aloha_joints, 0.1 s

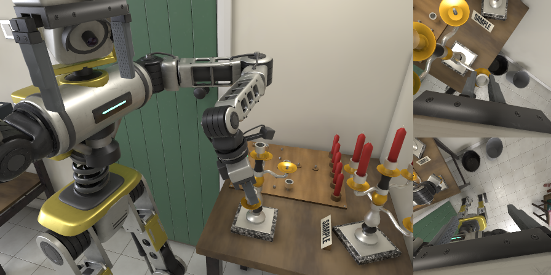R joints 165 39 -116 96 -32 110 -126, 286 -187 532, 0 0 -100, 0 -100 0, 110. L joints 92 25 -94 115 -107 96 120, 410 81 188, 29 18 -94, 51 -86 0, 26. Torso joints 449. Base. Camera 571 -433 648, -41 77 -50, 89 45 -3
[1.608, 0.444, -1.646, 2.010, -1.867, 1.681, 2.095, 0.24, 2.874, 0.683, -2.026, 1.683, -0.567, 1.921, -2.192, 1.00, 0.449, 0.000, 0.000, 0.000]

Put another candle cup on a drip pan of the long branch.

[1.608, 0.444, -1.647, 2.009, -1.867, 1.681, 2.096, 0.36, 2.874, 0.683, -2.026, 1.682, -0.567, 1.921, -2.192, 1.00, 0.449, 0.000, 0.000, 0.000]
